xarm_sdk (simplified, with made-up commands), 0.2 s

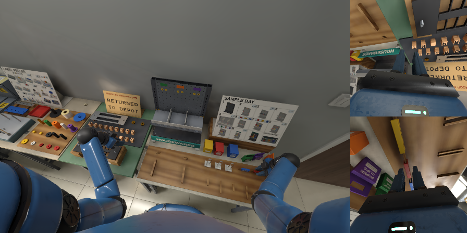R 403 -502 44, 3 21 -98, -99 13 0, 24. L 451 359 216, 35 -23 -91, 53 85 -1, 24. Base. Camera 106 6 925, 62 5 -78, 8 -100 0
right.set_servo_cartesian([403.4, -502.4, 43.8, 179.9, 12.3, -97.3])
right.set_gripper_position(216)
left.set_servo_cartesian([451.2, 358.9, 216.2, -179.5, 24.9, 148.2])
left.set_gripper_position(216)
base.move(0.0, 0.0, 0.0)

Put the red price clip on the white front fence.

right.set_servo_cartesian([403.5, -502.5, 29.2, 180.1, 12.1, -97.4])
left.set_servo_cartesian([451.1, 359.0, 216.2, -179.5, 24.9, 148.2])
base.move(0.1, 0.1, 0.0)
